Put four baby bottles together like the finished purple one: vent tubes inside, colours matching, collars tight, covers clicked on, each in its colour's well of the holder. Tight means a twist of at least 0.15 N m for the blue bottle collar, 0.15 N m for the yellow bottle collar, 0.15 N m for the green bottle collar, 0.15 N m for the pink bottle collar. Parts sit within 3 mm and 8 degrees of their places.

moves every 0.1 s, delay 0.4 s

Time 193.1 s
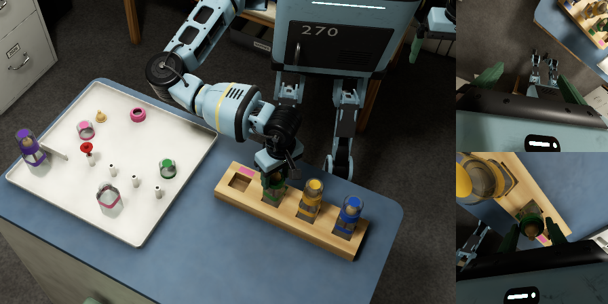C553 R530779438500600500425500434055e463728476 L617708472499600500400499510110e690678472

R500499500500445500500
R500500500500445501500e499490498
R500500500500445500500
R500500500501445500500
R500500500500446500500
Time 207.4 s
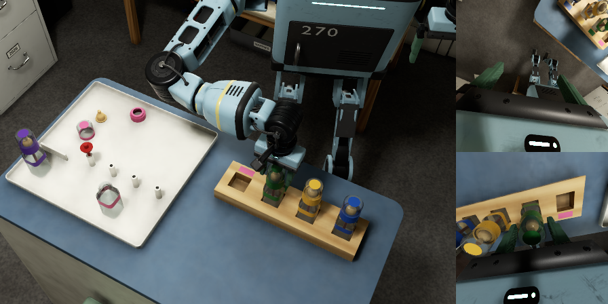C553 R530776438500600500411500545060e463728475 L617708472499600500400499510110e690678472

R477460500e482466505
R463469500e473471515
R452483501e470485524
R447493500e470493529
R446500500
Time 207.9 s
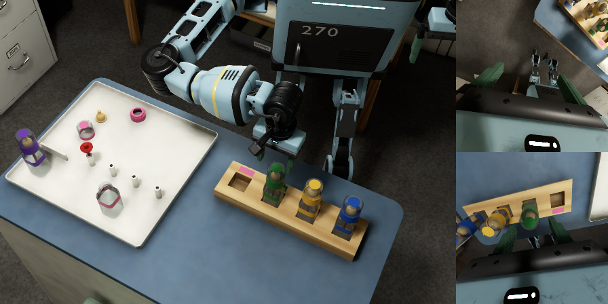C553 R527759438500600499411500545066e462720474 L617708472499600500400499510110e690678472

R446505500
R446506500
R447510501
R447512501
R447513500
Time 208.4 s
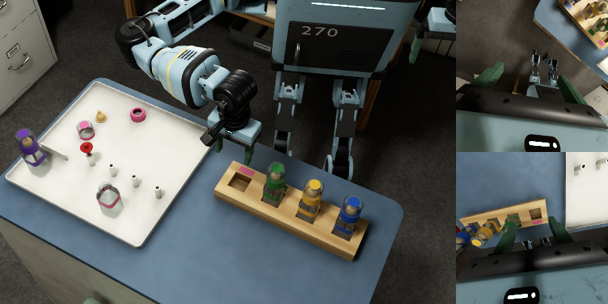C553 R500753437500600499411500545066e446712486 L617708472499600500400499510110e690678472

R448514500e489497522
R448515500
R448516501500500500500
R449518501
R450518501
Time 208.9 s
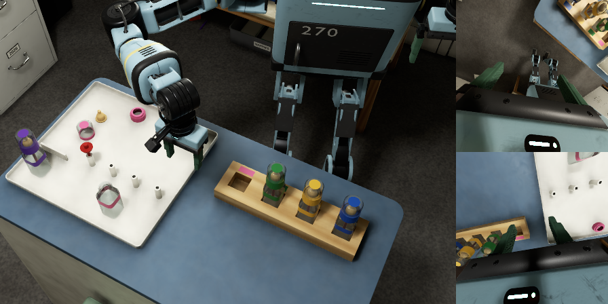C553 R471759436500600499411501545066e435712502 L617708472499600500400499510110e690678472

R450519500500500501500
R452521501
R459521501
R469519501
R483511500
